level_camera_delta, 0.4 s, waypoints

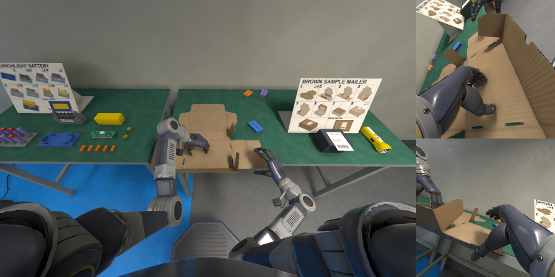R 236 608 321, -52 57 64, -3 -76 65, 96, tips 15 -13 123, 21 106 124, 4 106 125, -13 107 122, -27 101 104. L -53 629 386, -3 100 0, -97 -3 -23, 62, tips 15 -9 124, 21 -88 125, 4 -83 125, -12 -85 122, -28 -87 109. Base. Head 0 53. Camera 647, 0 79 61, 100 0 0

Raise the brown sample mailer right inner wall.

R500480540499500500500t500500501i500500500m500500500r500499499l499503498 L498508498498499503501t501500500i501505501m499496501r500500500 B500500500 E499500
